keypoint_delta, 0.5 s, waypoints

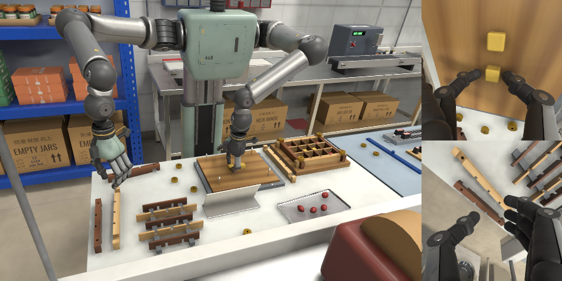R -276 540 685, 0 100 0, 93 0 -38, 36, tips 0 -27 145, 23 26 147, 0 26 147, -23 26 147. L 113 667 954, -7 98 18, 31 19 -93, 30, tips 0 25 145, 23 -97 134, 0 -23 147, -23 -97 134. Base. Camera 713, 2 50 86, 100 -4 0

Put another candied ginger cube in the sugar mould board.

R500500500505500498496500501t500500500i500500500m500500500r500500500 L505472495501502496496500504t500503501i500494495m500500499r500494495 B500500500
